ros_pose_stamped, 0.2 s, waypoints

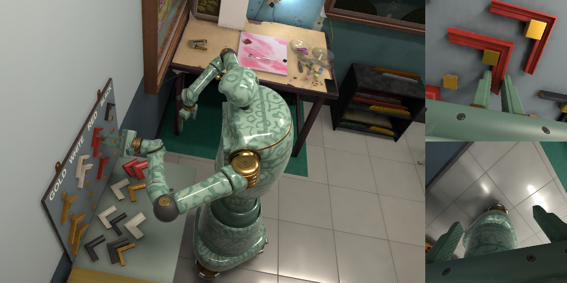R 300 -377 -8, 0 1 -100, -56 -83 -1, 110. L 632 81 324, 99 -14 0, -10 -71 70, 16. Base. Camera 322 1000 1389, -9 -67 -74, -99 0 12
right_pose: {position: {x: 0.3000, y: -0.3774, z: -0.0077}, orientation: {x: -0.956, y: 0.292, z: 0.001, w: 0.003}}
right_gripper: {position: 0.1100}
left_pose: {position: {x: 0.6320, y: 0.0814, z: 0.3237}, orientation: {x: 0.670, y: 0.222, z: 0.635, w: 0.312}}
left_gripper: {position: 0.0162}
base: {forward: 0.0000, left: 0.0000, turn_left: 0.000}

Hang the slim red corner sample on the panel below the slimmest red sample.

right_pose: {position: {x: 0.3003, y: -0.3774, z: -0.0079}, orientation: {x: -0.956, y: 0.292, z: 0.001, w: 0.003}}
left_pose: {position: {x: 0.6338, y: 0.0818, z: 0.3212}, orientation: {x: 0.673, y: 0.225, z: 0.632, w: 0.312}}
left_gripper: {position: 0.0000}
base: {forward: 0.0001, left: 0.0000, turn_left: 0.000}
